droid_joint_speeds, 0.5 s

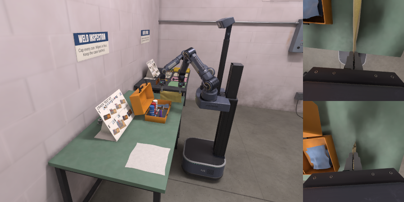R joints -2 59 17 76 -35 56 35, 563 -68 128, 0 10 -99, -2 -99 -10, 2. L joints -38 56 8 101 -35 48 72, 352 -69 129, 0 11 -99, -2 -99 -11, 2. Torso joints 593. Base. Camera 215 1754 804, 23 -89 -40, -97 -26 2

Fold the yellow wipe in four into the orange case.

[0.28, 0.03, 0.07, 0.08, 0.06, -0.19, -0.24, 0.97, -0.16, 0.31, -0.04, -0.31, 0.01, 0.18, 0.08, 0.97, 0.001, 0.000, 0.000, 0.000]
